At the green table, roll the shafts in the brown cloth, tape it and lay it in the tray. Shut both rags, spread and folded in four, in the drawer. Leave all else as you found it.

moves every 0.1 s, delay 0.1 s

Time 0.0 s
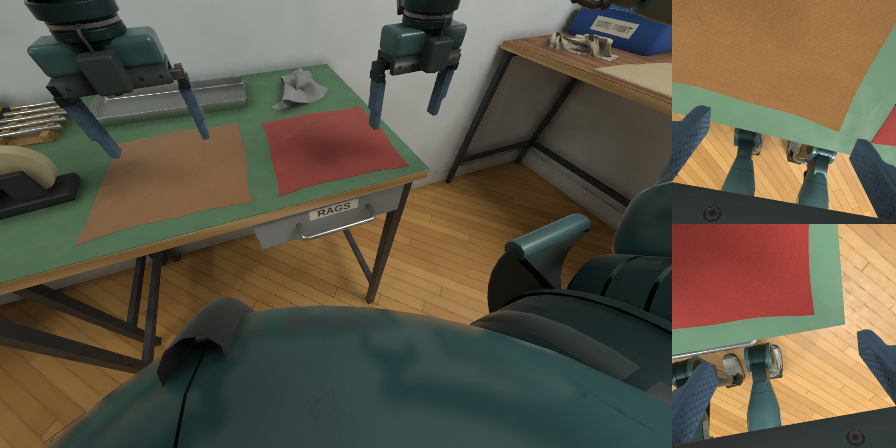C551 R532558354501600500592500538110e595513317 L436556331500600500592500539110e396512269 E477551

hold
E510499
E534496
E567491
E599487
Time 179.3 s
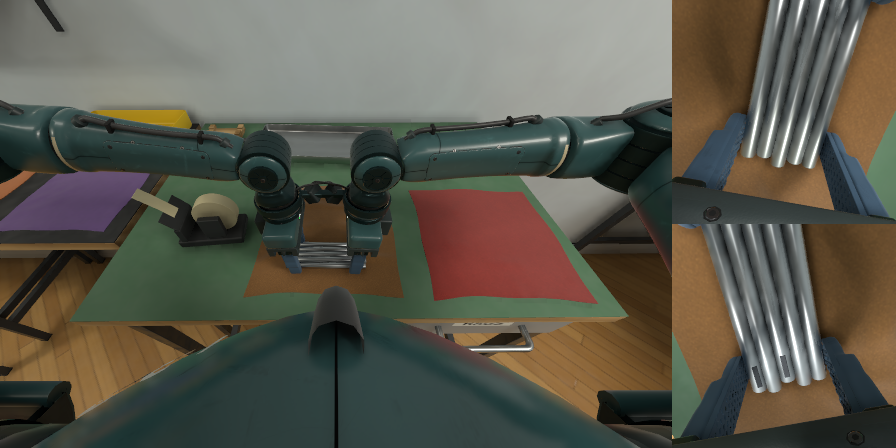C550 R509604316493600501502499600059e587540309 L482605316507600500498500400059e405534306 E500550

hold
hold
hold
hold
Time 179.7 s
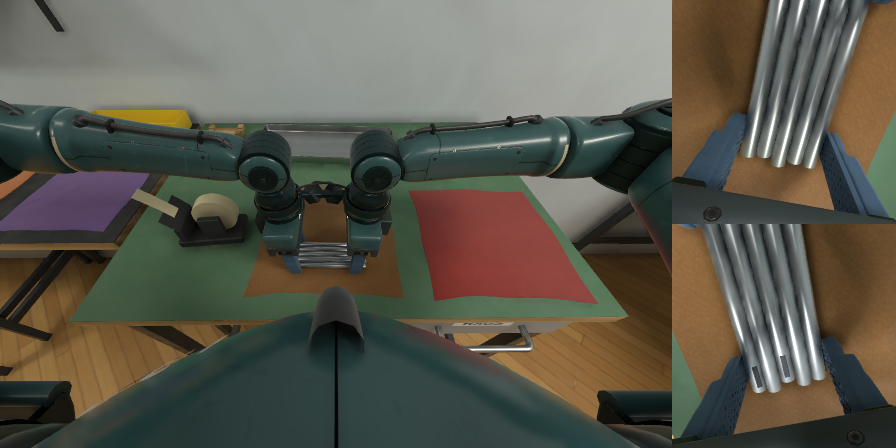C550 R509604316493600501502499600059e587540309 L482605316507600500498500400059e405535306 E500550

hold
hold
hold
hold
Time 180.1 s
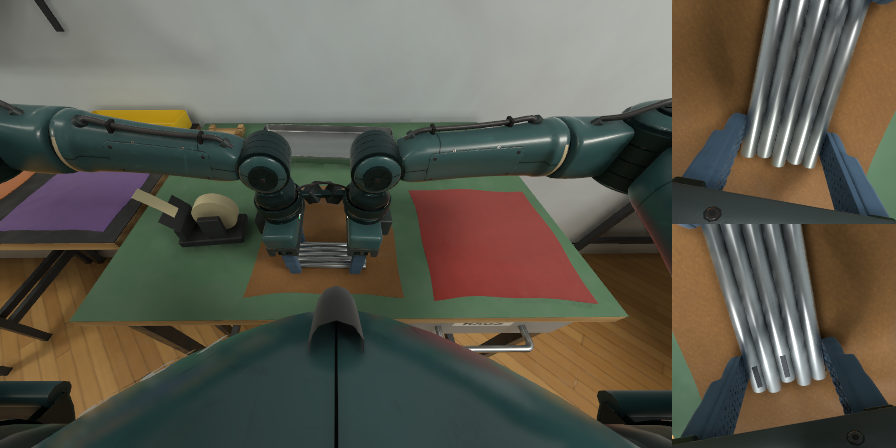C550 R509604316493600501502499600059e587540309 L482605316507600500498500400059e405535306 E500550

hold
hold
hold
hold
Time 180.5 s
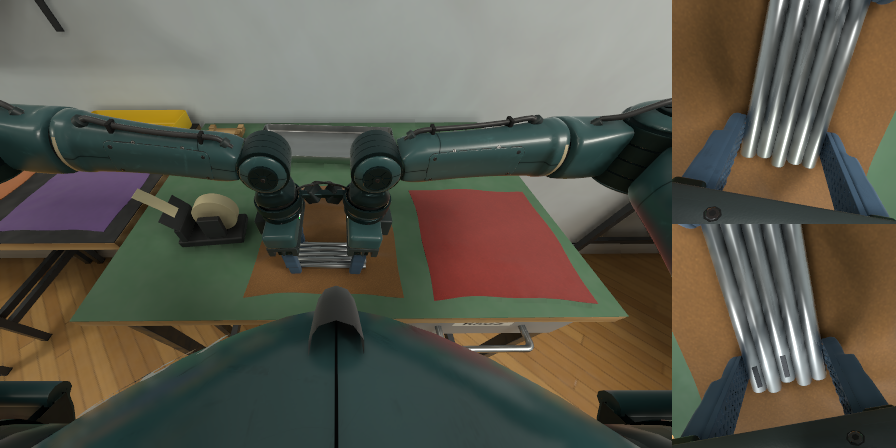C550 R509604316493600501502499600059e587540309 L482605316507600500498500400059e405535306 E500550

hold
hold
hold
hold
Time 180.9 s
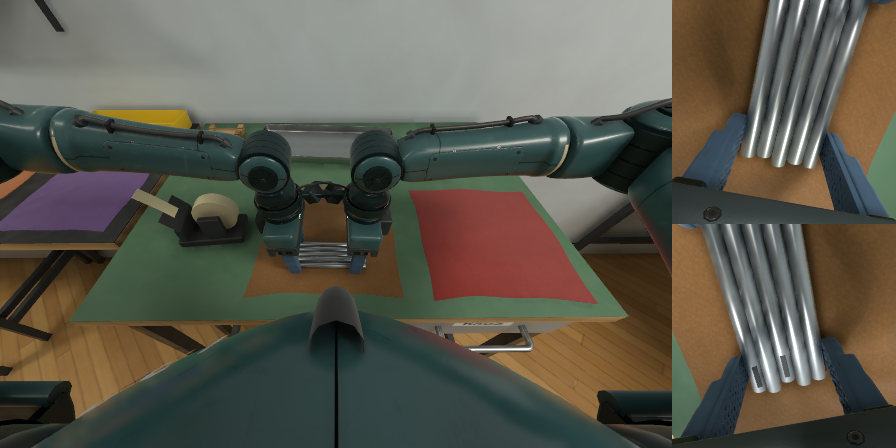C550 R509604316493600501502499600059e587540309 L482605316507600500498500400059e405534306 E500550

hold
hold
hold
hold
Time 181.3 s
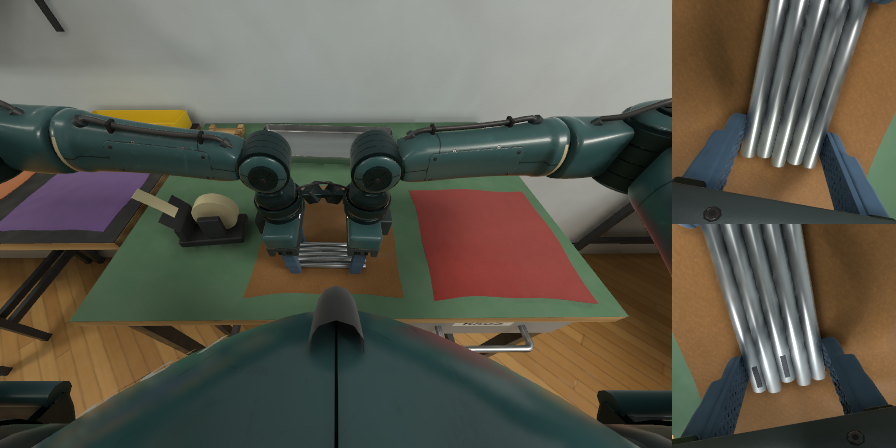C550 R509604316493600501502499600058e587540309 L482605316507600500499500400058e405534306 E500550

hold
R500500500500500500493 L500500499499500500493
hold
R500500500500500500493 L500500500500500500493
